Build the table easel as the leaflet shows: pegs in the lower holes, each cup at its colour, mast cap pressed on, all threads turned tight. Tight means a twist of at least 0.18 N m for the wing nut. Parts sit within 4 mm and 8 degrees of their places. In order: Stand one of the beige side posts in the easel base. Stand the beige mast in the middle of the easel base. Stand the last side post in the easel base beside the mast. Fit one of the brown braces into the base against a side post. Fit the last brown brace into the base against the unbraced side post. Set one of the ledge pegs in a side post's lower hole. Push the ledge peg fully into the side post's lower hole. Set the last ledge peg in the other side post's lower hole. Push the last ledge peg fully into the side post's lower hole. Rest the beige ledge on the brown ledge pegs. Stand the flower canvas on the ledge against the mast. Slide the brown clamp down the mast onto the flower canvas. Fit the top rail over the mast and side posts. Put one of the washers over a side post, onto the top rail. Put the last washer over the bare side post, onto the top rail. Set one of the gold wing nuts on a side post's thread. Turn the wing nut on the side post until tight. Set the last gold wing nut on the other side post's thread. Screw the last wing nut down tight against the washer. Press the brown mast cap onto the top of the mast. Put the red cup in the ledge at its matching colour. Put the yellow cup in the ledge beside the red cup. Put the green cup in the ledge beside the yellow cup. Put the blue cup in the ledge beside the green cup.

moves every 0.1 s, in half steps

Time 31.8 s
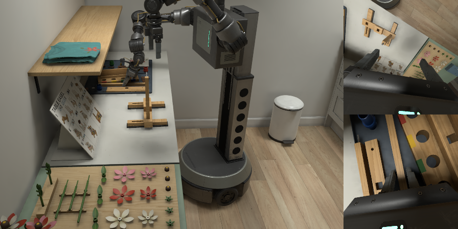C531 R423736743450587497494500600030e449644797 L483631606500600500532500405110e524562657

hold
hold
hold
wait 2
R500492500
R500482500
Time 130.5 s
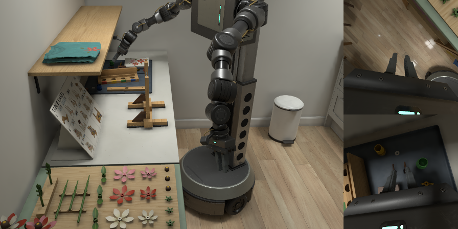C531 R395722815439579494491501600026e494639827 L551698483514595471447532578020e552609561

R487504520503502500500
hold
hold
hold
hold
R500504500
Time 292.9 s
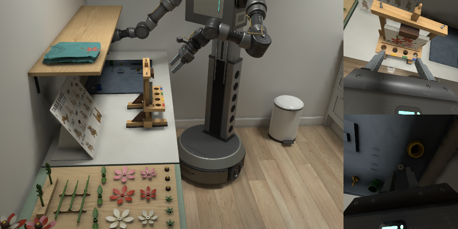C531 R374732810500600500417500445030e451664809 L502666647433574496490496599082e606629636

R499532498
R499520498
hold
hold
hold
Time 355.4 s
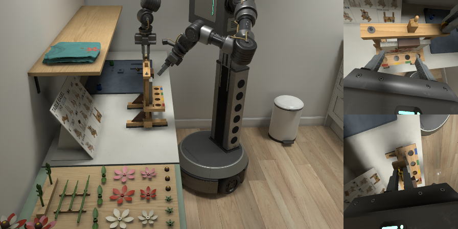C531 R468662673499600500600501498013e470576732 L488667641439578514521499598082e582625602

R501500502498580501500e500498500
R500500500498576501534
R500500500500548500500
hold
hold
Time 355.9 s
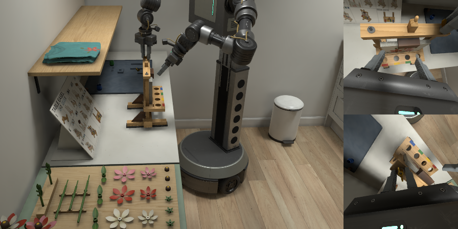C531 R468663673499600500586501450031e470577732 L488667641439578514521499598082e582625602

R501500502500500500500
hold
R498500501500492500500
R500500500500450500500e504482502
R500500500500404500500
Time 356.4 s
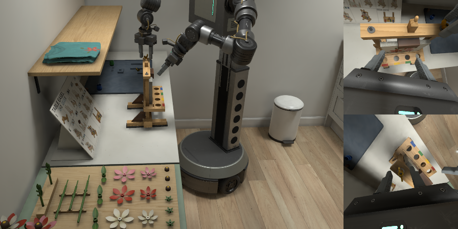C531 R468663673499600500593501463047e470576732 L488667641439578514521499598082e582625602

R500498500502382499500
R500498500502378499500
R500500500502378499500
R500500503500376500500e506486498
R500500503501376502500e503492500
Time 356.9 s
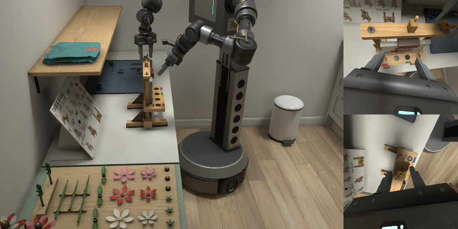C531 R468663673499600500576500565047e473570732 L488667641439578514521499598082e582625602

R498498501501376502500e502498499
R500500500502376499500e502500499
R500500500502376499500e502500499
R500500500503378500500e501500502
R500498500501378502500e500500500
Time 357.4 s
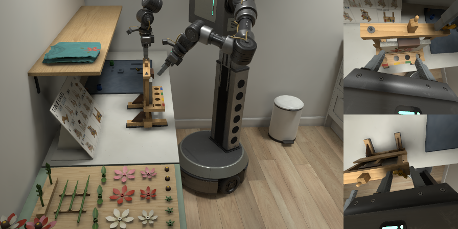C531 R468663673499600501473499596047e473570732 L488667641439578514521499598082e582626602

R500500500500378500500e498498501
R501500502502384499461e498500501
R501500502502428499500
R500500500500472500500
hold
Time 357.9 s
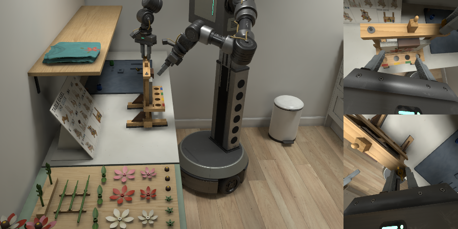C531 R468663673499600501414499551019e473569732 L488667641439578514521499598082e582625602

R500500500500500500500
hold
R501500502500508500500
R500500500500550500495
R500500500498596501500
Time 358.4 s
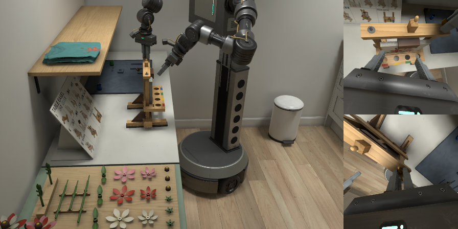C531 R468663673499600501421499562014e473570732 L488667641439578514521499598082e582625602

R500500500497620500500
R500500503497624500500
R498500501500622500500e496516501
R500500500500624500500e502504499
R503500500498622501500e502498499
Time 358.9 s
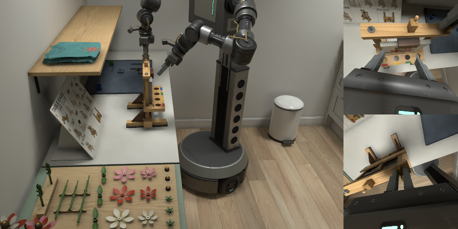C531 R468663673499600500520500598014e471576732 L488667641439578514521499598082e582625602

R501500502498624501500e498500501
R498500501499624498500e498502501
R498500501499624498500e498502501
R501500502498624501500e502498499
R501500502498624501500e500500500
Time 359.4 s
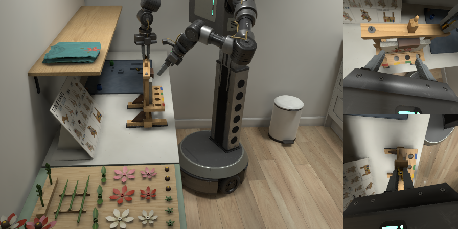C531 R468663673499600500597501524014e470576732 L488667641439578514521499598082e582625602

R500500500497622500500e497502502
R500500500499616498533e500500500
R500500500500576500500
hold
hold
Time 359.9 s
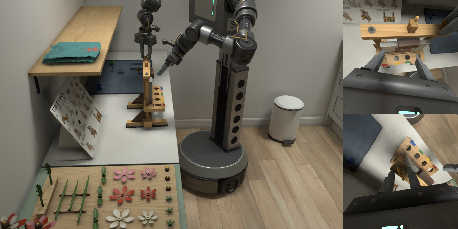C531 R468663673499600500586501449042e470576732 L488667641439578514521499598082e582625602

hold
hold
R500500500499492498500
R500500500500450500500
R501498502500406500500
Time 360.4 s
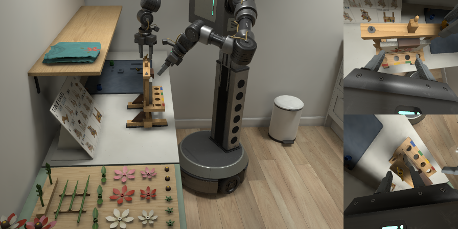C531 R468663673499600500593501462047e470576732 L488667641439578514521499598082e582625602

R501498502502382499500e514466499
R500498503503378500500
R500500500501376502500e513478498
R500500500500378500500e501492502
R500500500502376499500e500500500
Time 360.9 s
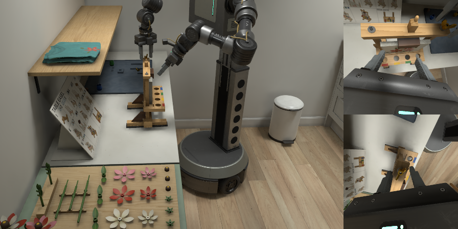C531 R468663673499600500576501565047e473569732 L488667641439578514521499598082e582625602

R498500501502376499500e500502497
R501500502503374500500e502502499
R500500500501376502500e502500499
R502500499500376500500e502498499
R500498500502376499500e500500500
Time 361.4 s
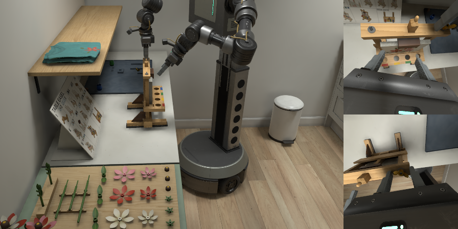C531 R468663673499600500474499597047e473569732 L488667641439578514521499598082e582625602

R498500501503376500500e500502500
R498500501500386500462e499502498
R500500500500428500500
R501498502500470500500
hold
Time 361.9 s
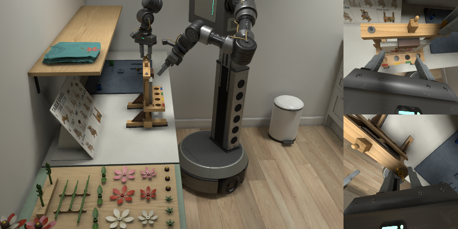C531 R468663673499600500414499550030e473569732 L488667641439578514521499598082e582625602

R500500500
hold
R500500500500510500500
R500502500500550500500
R500502500498594501495
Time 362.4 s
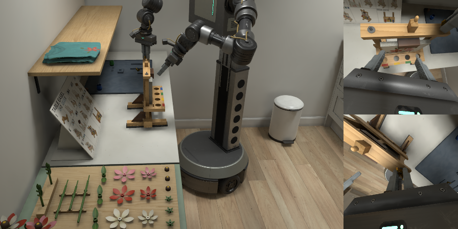C531 R468663673498600500417498556013e473570732 L488667641439578514521499598082e582625602

R500502503497620500500
R500502503497624500500
R498502501499624498500e493520500
R500502500500622500500e504508495
R501502502500624500500e502502499
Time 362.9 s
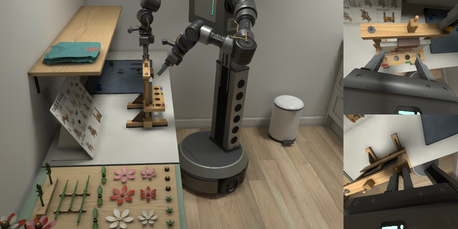C531 R468663673499600500520500598013e470576732 L488667641439578514521499598082e582625602

R501502502500624500500e500502500
R498502501500624500500e500502500
R498502501498624501500e498502501
R500502500498622501500e500502500
R500502500497624500500e497502502
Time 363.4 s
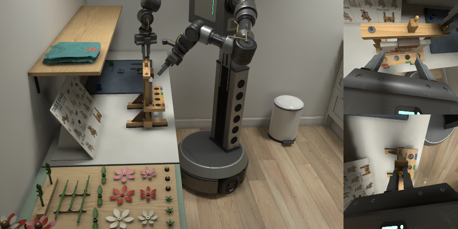C531 R468663673499600500597501525013e470576732 L488667641439578514521499598082e582625602

R500502500497624500500e497502502
R500502500499616498534e500500500
R500502500500576500500
R500502500500528500500
hold
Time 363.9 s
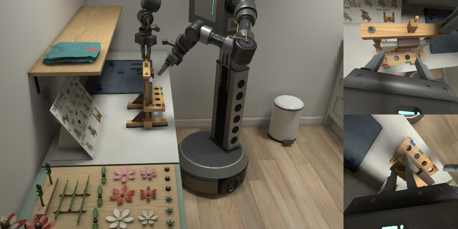C531 R468663673499600500586501449031e470577732 L488667641439578514521499598082e582625602

R500498500
hold
hold
hold
R500500500500450500500
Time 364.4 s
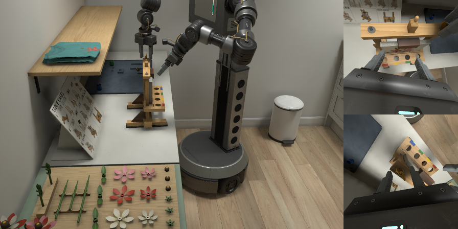C531 R468663673499600500588501452047e470577732 L488667641439578514521499598082e582625602

R500500500500400500500e508472501
R501500502503378500500
R501498502503378500500
R500498500502376499500
R500500500502376499500e503494500
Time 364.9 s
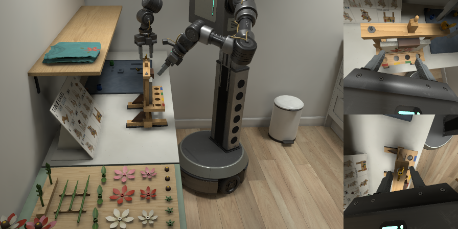C531 R468663673499600501583500556047e473570732 L488667641439578514521499598082e582625602

R498500501500376500500e499502498
R498500501500376500500e497500502
R498498501500376500500e500498500
R501500502503376500500e503500498
R501500502503378500500e503500498
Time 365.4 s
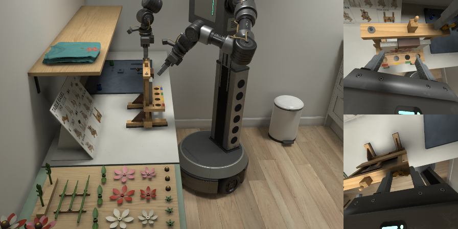C531 R468663673499600501485499599047e473570732 L488667641439578514521499598082e582625602

R502500499502376499500e502500499
R500500500500376500500e498498501
R500500500500384500461e498500501
R498500501500426500500
R500500500500472500500
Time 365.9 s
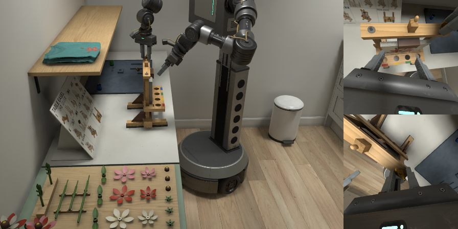C531 R468663673499600500414499551023e473570732 L488667641439578514521499598082e582626602

hold
hold
hold
R501500502500508500500
R501500502500550500500
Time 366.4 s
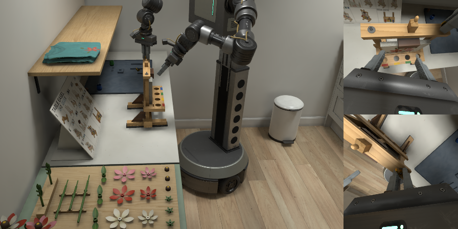C531 R468663673498600500417499556013e473569732 L488667641439578514521499598082e582625602

R500500500500596500504
R498500501500618500500
R498500501497622500500
R501500502497624500500e488520504
R501500502500624500500e500504500
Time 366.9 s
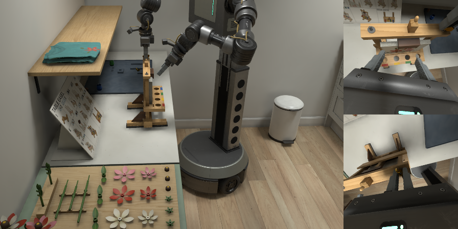C531 R468663673499600500509500600013e470576732 L488667641439578514521499598082e582625602

R501500502500622500500e503498498
R501500502498622501500e498502501
R500500500498622501500e498504501
R500500500499624498500e500502500
R500500500499624498500e500500500
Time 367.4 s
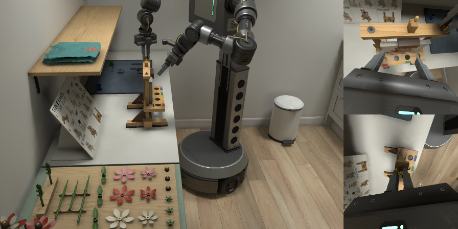C531 R468663673499600500594501535013e470576732 L488667641439578514521499598082e582625602

R500500500498624501500e500500500
R501500502498622501500e498502501
R501500502498616501534e498500501
R500500500499576498500
hold
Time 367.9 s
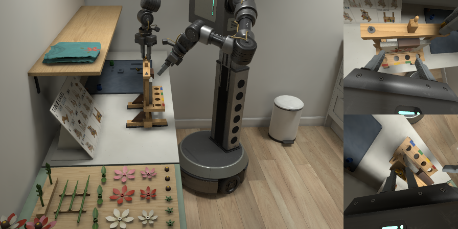C531 R468663673499600500586500450034e470577733 L488667641439578514521499598082e582625602

R498500501500504500500
hold
hold
R500500500500492500500
R500500500500450500500
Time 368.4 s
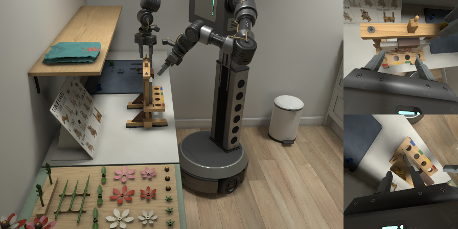C531 R468663673499600500589501455047e470577733 L488667641439578514521499598082e582625602

R500500500500404500500e512470499
R501498502503382500500
R501498502503378500500
R501498502502378499500e509484498
R500500500502376499500e503494500
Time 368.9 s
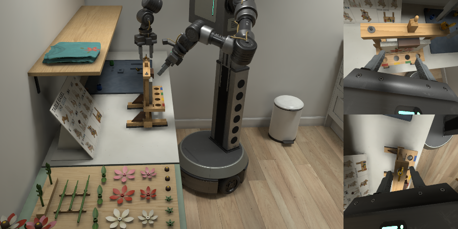C531 R468663673499600501583500556047e473570732 L488667641439578514521499598082e582625602

R498500501500376500500e499502498
R498500501500378500500e500498500
R501500502501378502500e502500499
R501500502501376502500e502502496
R502500499502376499500e502500499
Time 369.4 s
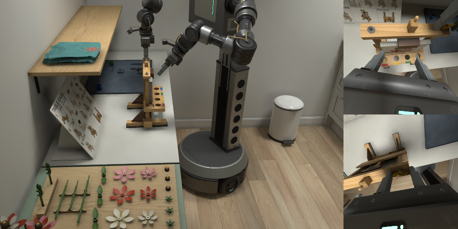C531 R468663673499600500485499599047e473570732 L488667641439578514521499598082e582625602

R500500500502376499500e502498499
R500500500502378499500e501496502
R498498501500386500461e499502498
R500498500501424502500
hold
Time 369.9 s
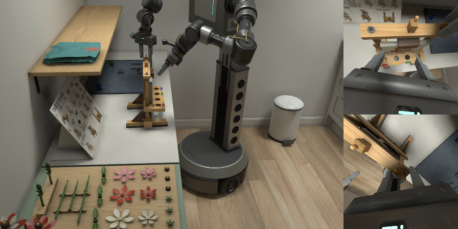C531 R468663673498600501414498551038e473570732 L488667641439578514521499598082e582625602

R501500502500496500500
hold
hold
R500500500500508500500
R500500500500550500500
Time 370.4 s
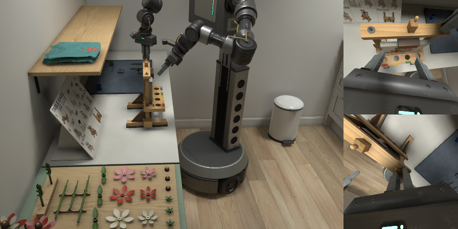C531 R468663673499600501417499556013e473570732 L488667641439578514521499598082e582625602

R500500500498596501500
R500500500498618501504
R498500501497620500500
R498500501497622500500e491518502
R500500500498624501500e500508497
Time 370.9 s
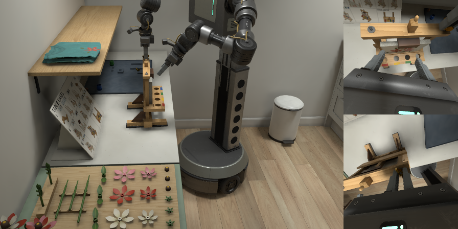C531 R467663673499600500509500600013e470576732 L488667641439578514521499598082e582625602

R501500502500624500500e503498498
R501500502500622500500e503498498
R500500500500622500500e500500503
R500500500497626500500e498500501
R501500502497626500500e498498501
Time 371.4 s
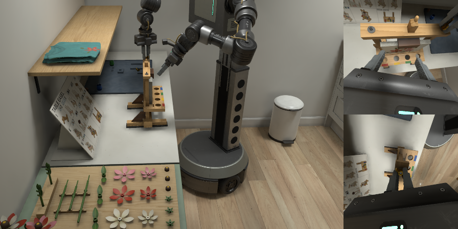C531 R468663673499600500594501535013e470576732 L488667641439578514521499598082e582626602

R501500502498624501500e500500500
R501500502500624500500e500502500
R500500500499614498534e500500500
R500500500499574498500
R500500500500530500500
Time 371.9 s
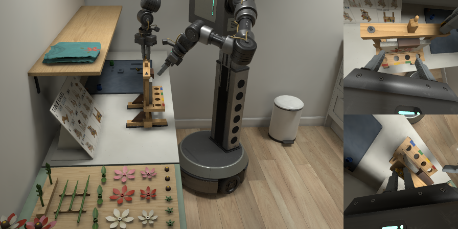C531 R468663673499600500587501450024e470576733 L488667641439578514521499598082e582626602

hold
R500500500
hold
R501500502500492500500
R501500502500450500500
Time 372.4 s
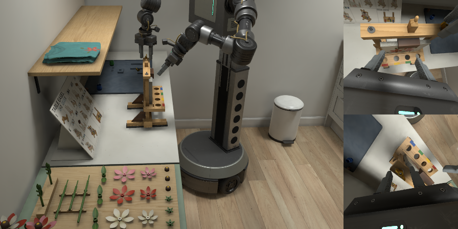C531 R468663673499600500589501455047e470577732 L488667641439578514521499598082e582625602

R500500500500404500500
R500500500502382499500
R501498502503376500500e518466497
R498498501501378502500
R500500503502386499500e506486501
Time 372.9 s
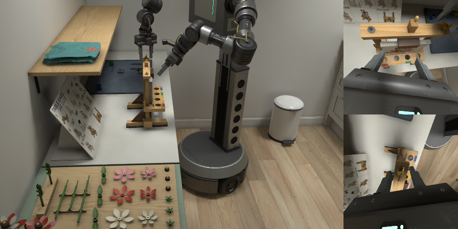C531 R468663673499600500583501556047e473570732 L488667641439578514521499598082e582625602

R501500502502426499500
hold
hold
hold
R500500500500450500500e497506500
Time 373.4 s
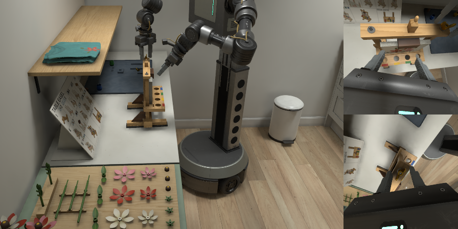C531 R468663673499600501566500575047e474570732 L488667641439578514521499598082e582625602

R500500500500400500500e497504500
R498500501500378500500e499502498
R498498501502376499500e500500500
R500498500503376500500e502502499
R502500499501378502500e500502500
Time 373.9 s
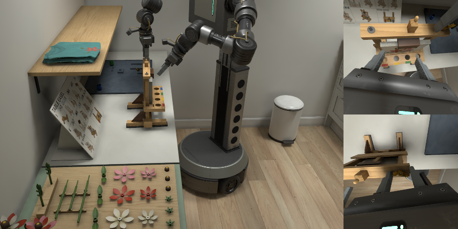C531 R468663673499600501463499593047e473570732 L488667641439578514521499598082e582625602

R501500502500376500500e498498501
R500500503502386499461e500498500
R498500501502426499500
R500500500500470500500
hold
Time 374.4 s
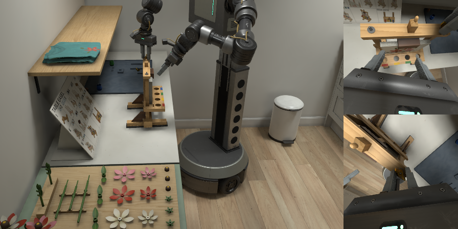C531 R467663673499600500414499550019e473570732 L488667641439578514521499598082e582625602

hold
hold
R500500500500508500500
R500500500500550500500
R500500500500596500504
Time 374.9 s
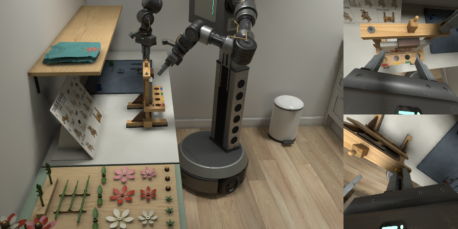C531 R468663673499600501428499569013e473571732 L488667641439578514521499598082e582625602

R500500500498620501500
R501500502498624501500
R500500503497624500500e490518503
R500500503497624500500e497504500
R501500502497624500500e499502498
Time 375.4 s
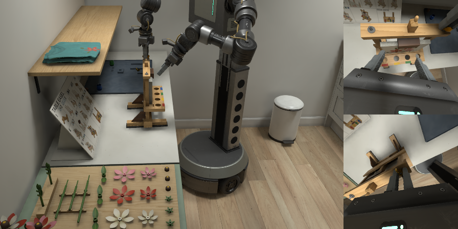C531 R468663673499600500531500595013e470576732 L488667641439578514521499598082e582625602

R501500502500624500500e500504500
R500500500500622500500e502502499
R500500500500622500500e503500498
R500500500498624501500e502500499
R501500502498624501500e498502501
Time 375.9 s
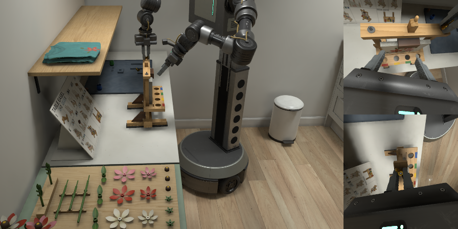C531 R468663673499600500599501514013e470577732 L488667641439578514521499598082e582625602

R500500500497622500500e498500501
R500500500497616500534e497502502
R500500500500574500500
R500500500500528500500
R501500502500504500500
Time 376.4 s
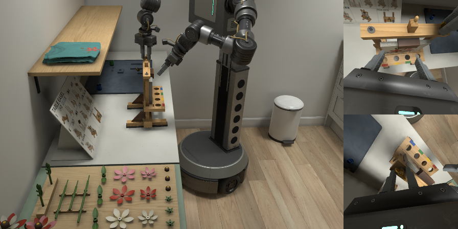C531 R468663673499600500586501449035e470577732 L488667641439578514521499598082e582625602

hold
hold
R498500501500492500500
R500500500500450500500
R500500500502404499500e510472500
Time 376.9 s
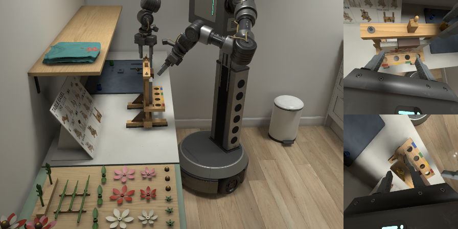C531 R468664673499600500596501472047e470577733 L488667641439578514521499598082e582625602

R500498500502380499500
R501498502503378500500
R501500502500378500500
R500500500500376500500e504490499
R498500501502376499500e502500499
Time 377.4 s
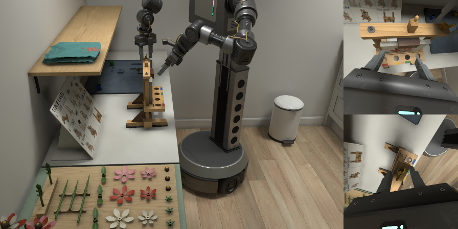C531 R468663673499600500568500573047e473570732 L488667641439578514521499598082e582625602

R500500500502378499500e502500499
R500500500501376502500e502498499
R500498500501378502500e502500499
R501498502502378499500e500500500
R500500500502376499500e500500500
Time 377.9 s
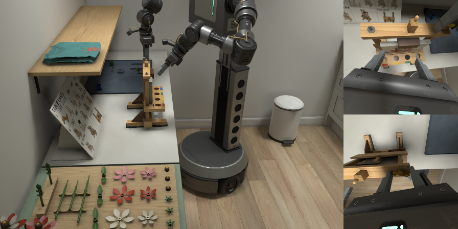C531 R468663673499600501464499593047e473570732 L488667641439578514521499598082e582626602

R500500500500374500500e499502498
R500500500500384500461e498500501
R498500501500428500500
R498500501501474502500
hold
